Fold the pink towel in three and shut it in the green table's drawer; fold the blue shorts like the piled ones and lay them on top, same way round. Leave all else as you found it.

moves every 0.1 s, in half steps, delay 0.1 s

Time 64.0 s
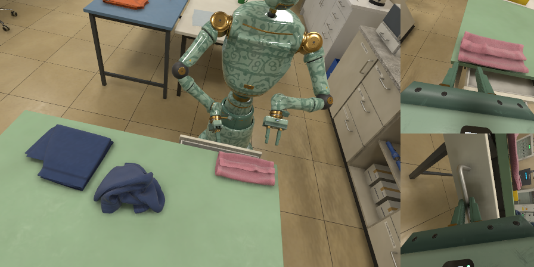C547 R565759471518547413491413451012e502687534 L620717444486558420401500517040e698691507

R514502563
R514502561
R514504563
R514504563
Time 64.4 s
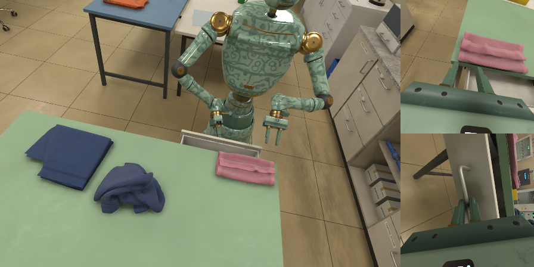C547 R567759481518546413491413452012e501690539 L620717444486558420401500517040e698691507

R514504563
R514506563
R511506553
R509506537
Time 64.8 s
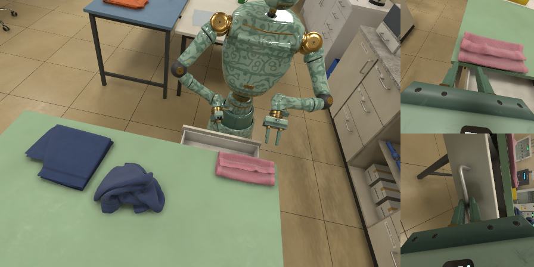C547 R568759490518546413491413452012e500693545 L620717444486558420401500517040e698691507

hold
hold
hold
R507506525
R508506529
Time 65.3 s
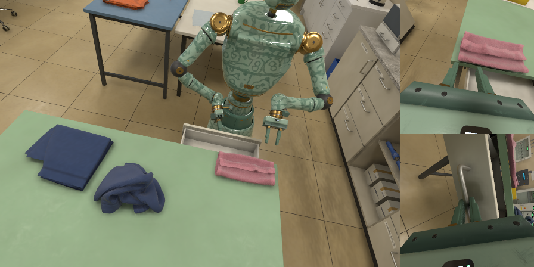C547 R569759492518546413491412452012e500693546 L621717444486558420401500517040e698691507

R509506531
R507506531
R508506533
R508504533
